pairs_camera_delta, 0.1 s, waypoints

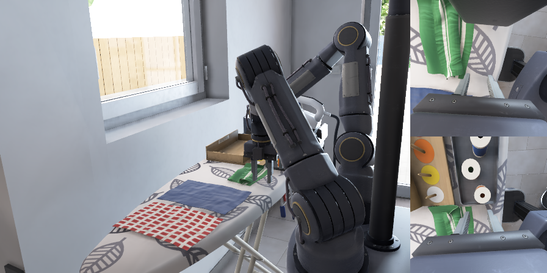R 251 102 1288, 5 96 27, 88 8 -47, 40. L 189 137 1175, 5 96 26, 88 9 -47, 40. Base. Camera 1399, -5 -96 -26

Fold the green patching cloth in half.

R: position x=+2 y=-12 z=-6 rotation rx=+0.1 ry=+0.0 rz=+0.0 | L: position x=+3 y=-13 z=-5 | base forward=+0 left=+1 turn_left=+0.0
